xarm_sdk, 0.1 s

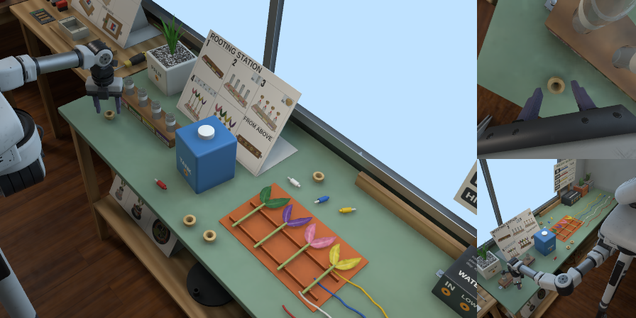R 655 386 41, 0 0 -100, 77 -64 0, 56. Base. Camera 93 -808 1156, 49 49 -72, 75 -66 6
arm.set_servo_cartesian([655.1, 385.9, 40.9, -179.8, 0.1, 50.2])
arm.set_gripper_position(433)
base.move(0.0, 0.0, 0.0)

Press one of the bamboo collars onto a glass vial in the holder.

arm.set_servo_cartesian([655.1, 386.4, 22.0, -179.8, 0.0, 50.2])
